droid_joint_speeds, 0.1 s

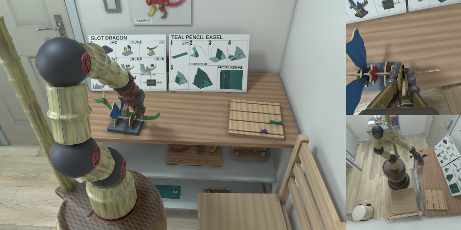R joints -28 -32 41 127 -10 16 15, 400 183 866, 45 19 -87, 38 -93 0, 4. Torso joints 37. Base. Camera -315 -550 1691, 60 47 -65, 59 -81 -4

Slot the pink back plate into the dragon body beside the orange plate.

[0.00, 0.00, 0.00, 0.00, 0.01, 0.00, -0.01, 0.86, 0.000, 0.000, 0.000, 0.00]
